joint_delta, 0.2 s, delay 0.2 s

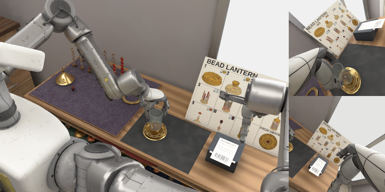R joints 62 121 -60 109 -71 52 -172, 475 -499 322, -1 0 -100, 100 0 -1, 104, tips 9 -10 133, 25 112 135, 6 113 135, -11 113 131. L joints 109 22 -114 111 46 -46 109, 560 -154 110, -1 0 -100, -86 51 1, 49, tips 13 -18 134, 26 -83 135, 7 -83 135, -11 -47 60. Torso joints 678. Base. Camera -176 -509 939, 65 37 -67, 50 -86 2

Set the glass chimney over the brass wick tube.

R500500499500501499499500t500500500i500500500m500500500r500500500 L495500500499491497503485t501489499i499505500m500506499r500501500 B500500500
